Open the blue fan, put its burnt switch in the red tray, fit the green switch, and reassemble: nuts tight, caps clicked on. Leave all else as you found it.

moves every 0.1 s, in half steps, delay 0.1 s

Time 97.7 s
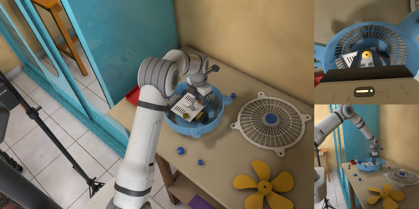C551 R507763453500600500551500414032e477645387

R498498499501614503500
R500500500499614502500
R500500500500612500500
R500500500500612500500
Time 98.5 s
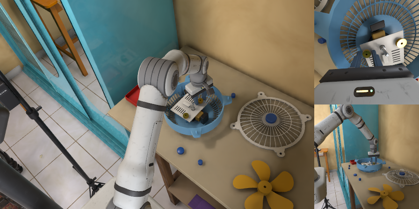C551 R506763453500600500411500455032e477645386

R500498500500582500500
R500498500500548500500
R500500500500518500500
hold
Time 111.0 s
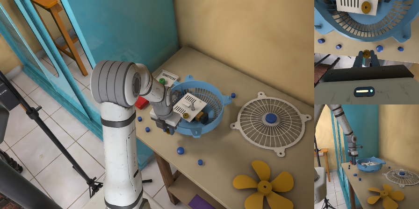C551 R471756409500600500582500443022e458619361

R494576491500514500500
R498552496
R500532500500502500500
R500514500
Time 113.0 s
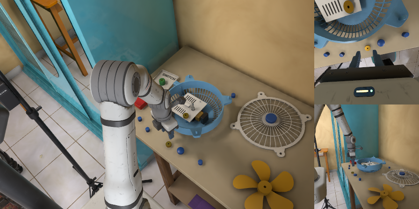C551 R471753410500600501555501417037e458618360

R531466545499588502500
R533486546499590502500
R534494544500590500500
R534498544500590500500
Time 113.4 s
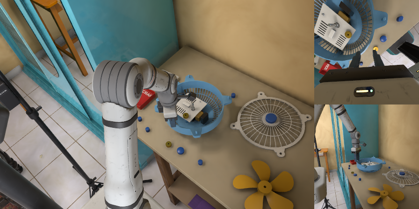C551 R478746419500600500495500400037e459618359

R533500546500590500500
R531504545500590500500
R532506543502588501500
R530510539502582501500
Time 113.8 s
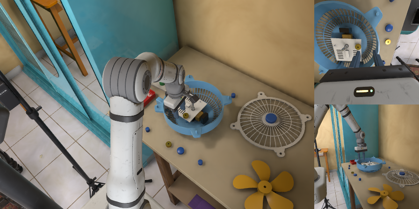C551 R485747428500600500435500424037e463622365

R523512531500566500500
R514516523500544500500
R507514511500524500500
hold
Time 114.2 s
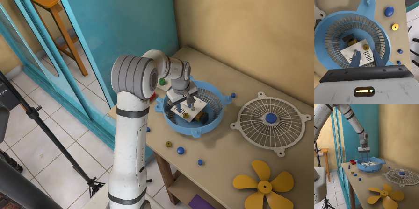C551 R489750434500600500410500457037e466626370

R502500501501502498500
hold
hold
hold
R498512499
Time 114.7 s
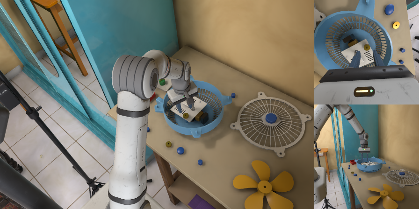C551 R490750434500600500409500459037e466627371

R498528499
R500546500
R500556500
R500550500
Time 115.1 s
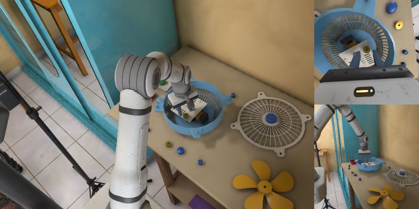C551 R489757434500600500409500459037e467629374

R498534499
R498516499
hold
hold
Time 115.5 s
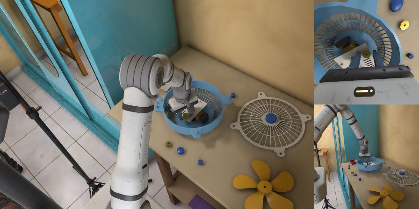C551 R489763434500600500409500459037e469633378

R501500498500498500463
hold
hold
hold
hold
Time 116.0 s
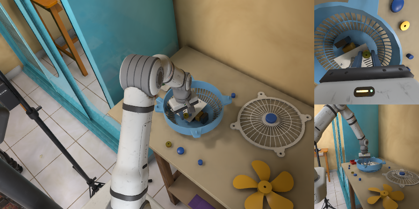C551 R489764434500600500409500458023e469633378

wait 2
R500502500
R500506500500496500500
R500508500500470500500
R500508500500438500500
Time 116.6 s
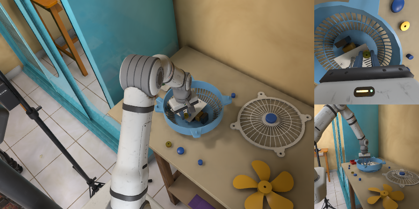C551 R489764434500600500410500456022e469633378

R500506500500412500500
R500506500500398500500
R500506500501390498500
R500506500501388498500
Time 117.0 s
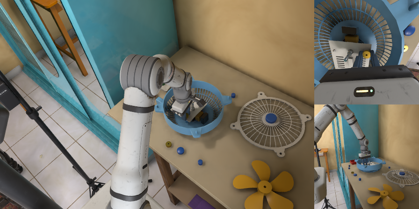C551 R489764434500600500455500411022e469633378

R500506500499388497500
R500504500499390497500
R500504500501390498500
R500504500501388498500
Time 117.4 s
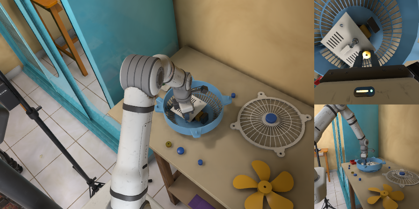C551 R489764434500600500532500405022e469633378

R500504500501388498500
R500504500501388498500
R500504500501388498500
R500502500501388498500
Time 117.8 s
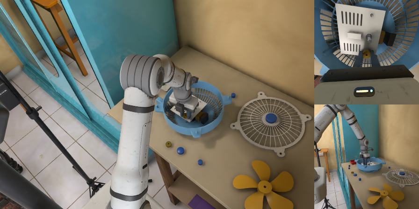C551 R489763434499600500590501457022e469633378

R500502500499390497500
R500502500499390497500
R500502500501388498500
R501502498501388498500
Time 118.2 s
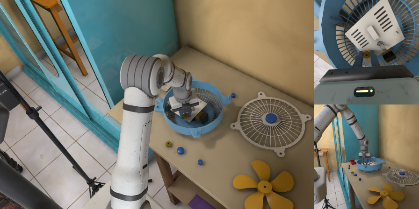C551 R489763434499600500594501535022e469633378

R501500498501388498500
R501500498502388497500
R500500500502390497500
R500500500502390497500
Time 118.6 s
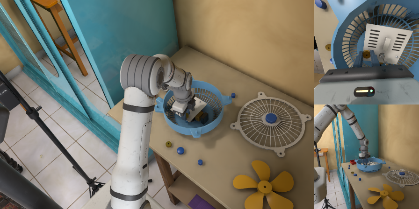C551 R489763434499600500541500591022e469633378

R500500500501388498500
R500500500501390498500
R502498501501398498500
R502498501501408498500
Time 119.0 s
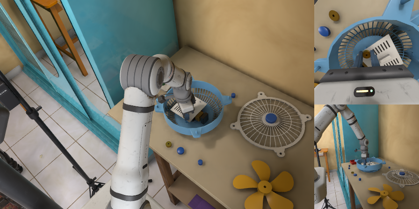C551 R489763434499600500463500593022e469633378

R502498501501430498500
R502498501501454498510
R502498501501478498500
hold
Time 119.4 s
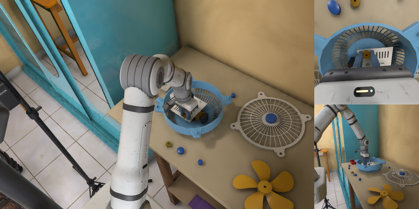C551 R489763434499600499426500568026e469633378

hold
R498500499
hold
hold
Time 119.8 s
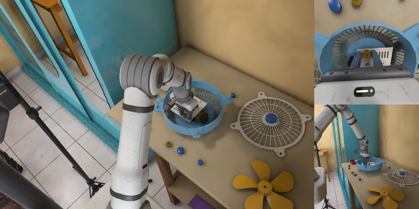C551 R489763434500600500426500567032e469633378

hold
R500500500500532500500
R500500500502566501500
R500500500502592501500
R501500498500604500500
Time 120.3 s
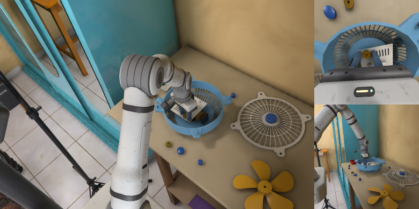C551 R489763435500600500443500582032e469633378

R500500500499610502500
R500500500499612502500
R500500500499614502500
R498498499500614500500
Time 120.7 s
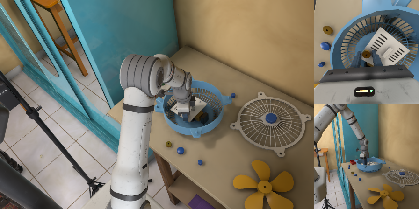C551 R489763434500600500517500598032e469633378

R498498499500612500500
R500500500502612501500
R500500500501614503500
R500500500499614502500
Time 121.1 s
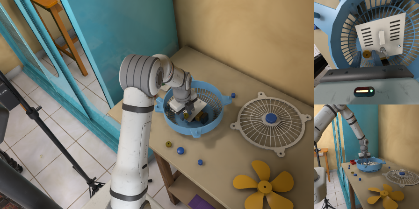C551 R489763434500600500584500555032e469633378

R500500500499612502500
R500500500500612500500
R501500498500614500500
R500498500500614500500
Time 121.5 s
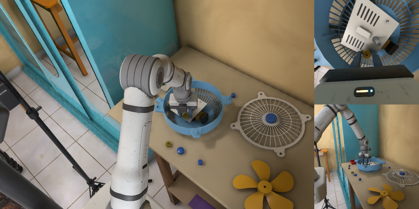C551 R489763434500600500597500476032e469633378

R500500500501612503500
R500500500501612503500
R501500498500614500500
R500498500500614500500
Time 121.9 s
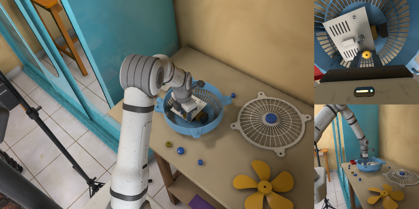C551 R489763434500600500548500412032e469633378

R497498501502612501500
R500500500501612503500
R500500500499612502500
R500500500500614500500
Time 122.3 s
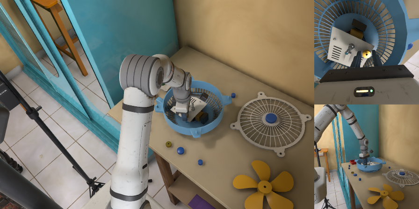C551 R489763434500600500469500405032e469633378

R500500500500614500500
R498500499502610501500
R500500500502598501500
R500498500500582500500
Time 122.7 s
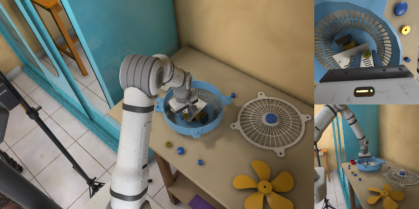C551 R489763434500600500410500457032e469633378

R500498500499550502500
hold
R501500498500502500500
R501500498501498498468
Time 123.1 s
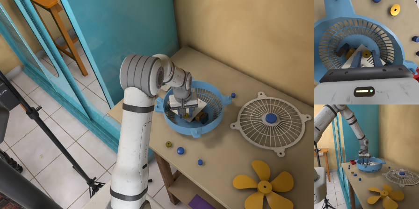C551 R489763435499600500400500495032e469633378

hold
R500500500500500500500
hold
hold
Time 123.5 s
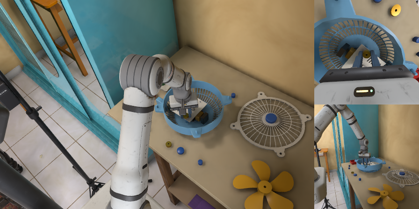C551 R489763434500600500400500495023e469633378

hold
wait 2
R500500500500470500500
R500500500500436500500
R500500500500410500500
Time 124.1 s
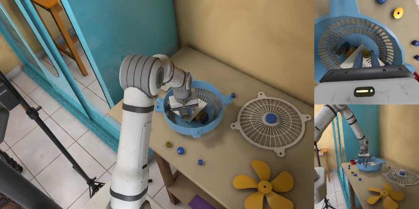C551 R489763434500600500402500481022e469633378

R500500500498398499500
R500500500499392497500
R500500500501392498500
R500500500501392498500
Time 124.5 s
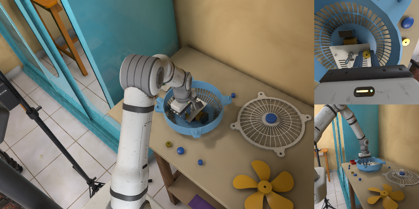C551 R489763434500600500440500420022e469633378

R500500500501390498500
R500500500501390498500
R500500500501390498500
R500500500501390498500
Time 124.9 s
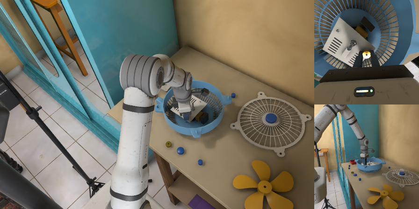C551 R489763434500600500515500401022e469633378

R498500499501390498500
R498500499501392498500
R498500499501392498500
R498500499499390497500
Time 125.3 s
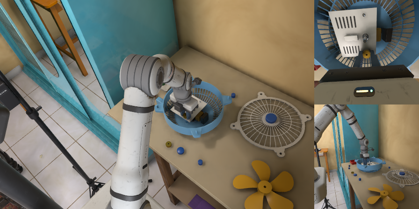C551 R489763434500600501581501441022e469633378

R500500500499390497500
R500500500499390497500
R500500500499390497500
R500500500499390497500
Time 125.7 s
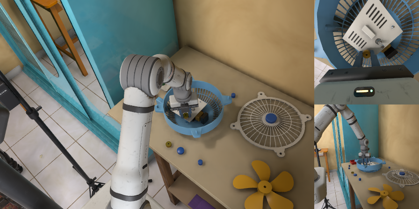C551 R489763434499600500599500517022e469633378

R500500500501390498500
R500500500501392498500
R500500500501392498500
R500500500501390498500
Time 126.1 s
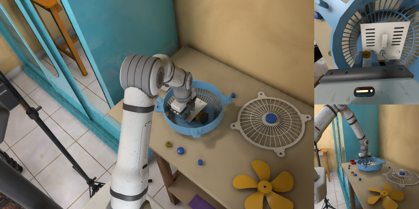C551 R489763434499600500557501582022e469633378

R500500500502390497500
R500500500502390497500
R500500500501392498500
R500500500501398498500
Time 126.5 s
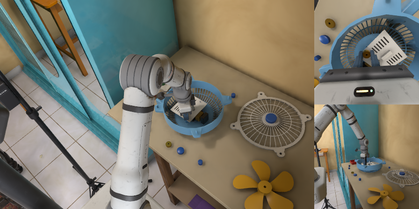C551 R489763434500600500481500598022e469633378

R500500500501408498500
R500500500501430498500
R500500500500456500510
R500500500500478500500
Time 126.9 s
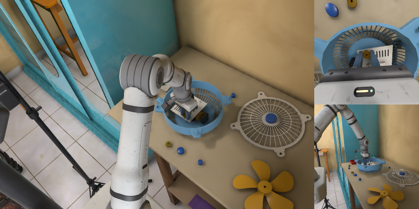C551 R489763434500600500433500574022e469633378

hold
hold
hold
hold
R500500500500532500500
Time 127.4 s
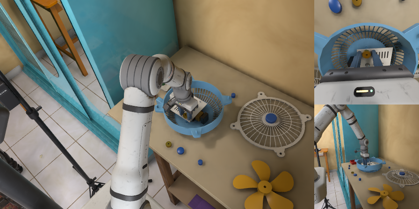C551 R489763434500600500426500567032e469633378

R500500500500566500500
R500498500500592500500
R500498500502604501500
R500500500502612501500
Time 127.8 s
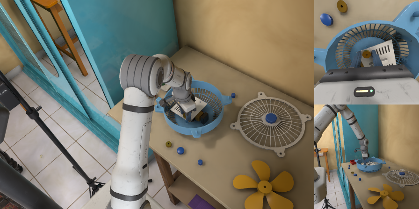C551 R489763434500600500458500591032e469633378

R500500500499614502500
R500500500499612502500
R500500500499612502500
R498500499500614500500
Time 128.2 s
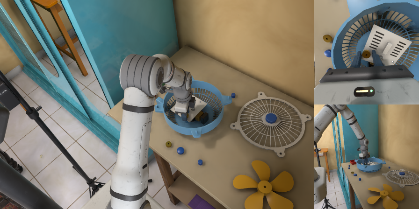C551 R489763435500600500537500593032e469633378

R500500500500614500500
R500498500502612501500
R501498498501612503500
R500500500499614502500
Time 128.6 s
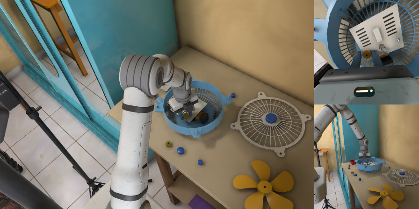C551 R489763435500600500593500536032e469633378

R500500500499614502500
R498500499500612500500
R500498500502612501500
R500500500502612501500
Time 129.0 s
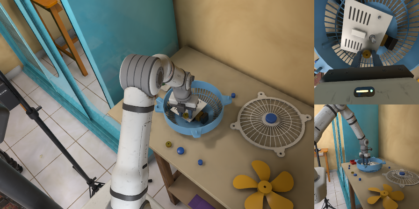C551 R489763434500600500590500456032e469633378

R500500500499614502500
R498500499499614502500
R500500500501614503500
R500500500502612501500
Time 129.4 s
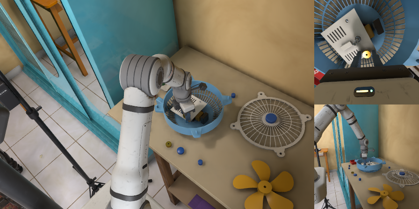C551 R489763434500600500529500404032e469633378

R501498498500612500500
R500498500499612502500
R500500500499614502500
R500500500500614500500
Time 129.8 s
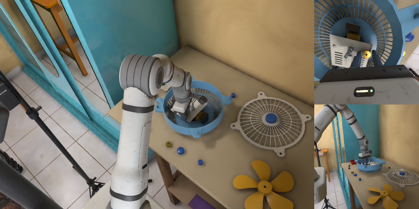C551 R489763434500600500450500413032e469633378

R500500500500610500500
R500500500502598501500
R500500500502582501500
R500498500500548500500
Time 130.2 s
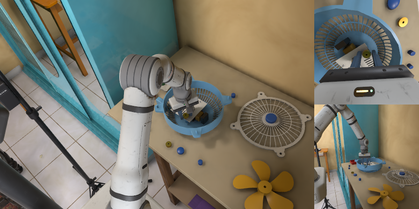C551 R489763434500600500404500473032e469633378

R498498499500518500500
hold
R500500500500500500468
hold
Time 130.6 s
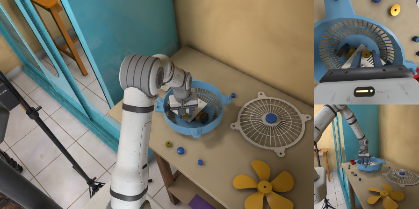C551 R489763434500600501400500495032e469633378

hold
hold
hold
hold
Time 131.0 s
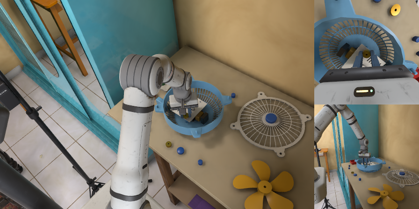C551 R489763434500600500400500495022e469633378

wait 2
R500500500500468500500
R500500500500436500500
R500500500500412500500
R500500500501400498500
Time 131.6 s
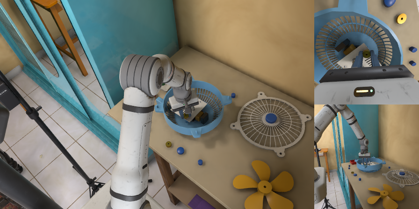C551 R489763434500600500406500466022e469633378

R500500500499392497500
R500500500499390497500
R500500500501390498500
R500500500501390498500
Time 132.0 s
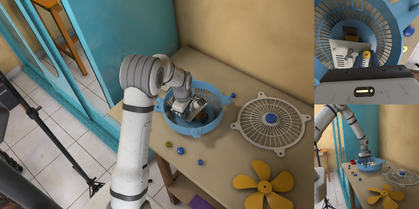C551 R489763434500600500457500410022e469633378

R500500500501390498500
R500500500501390498500
R500500500501392498500
R500500500501392498500
